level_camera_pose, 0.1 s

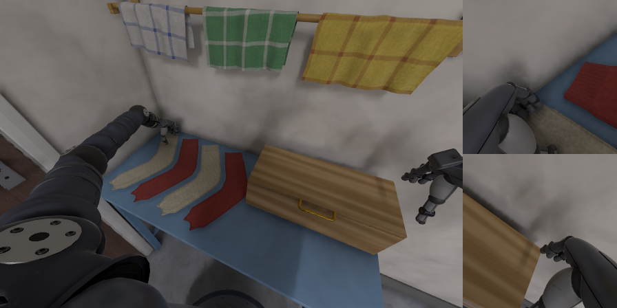R 425 355 217, 0 100 0, 42 0 91, 96, tips 15 -12 123, 21 106 124, 4 106 125, -13 107 122, -28 104 102. L -307 572 687, 0 100 0, -41 1 -91, 60, tips 15 -10 125, 21 -84 126, 4 -84 125, -12 -85 122, -27 -87 110. Base. Head 25 45. Camera 588, 0 71 71, 100 0 0
R606589304500600500542500591096t500500500i500500500m500500500r500500500l500500500 L423643422500600500459501409060t500500500i500500500m500500500r500500500l500500500 B500500500 E500500

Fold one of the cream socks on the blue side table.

L423644422500600500459500409060t499500499
